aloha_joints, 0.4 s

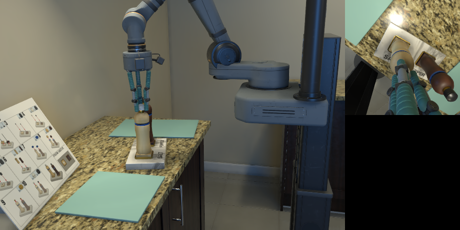R joints 5 -27 16 118 -14 53 -80, 497 102 216, 0 -1 -100, 100 -2 0, 24. Torso joints 918. Base. Camera 35 1196 512, 29 -92 -27, -96 -29 -4
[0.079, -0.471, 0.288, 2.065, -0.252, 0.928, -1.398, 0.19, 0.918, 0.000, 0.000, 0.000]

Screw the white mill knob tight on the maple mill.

[-0.034, -0.303, 0.267, 2.098, -0.247, 0.908, -0.545, 0.11, 0.918, 0.000, 0.000, 0.000]
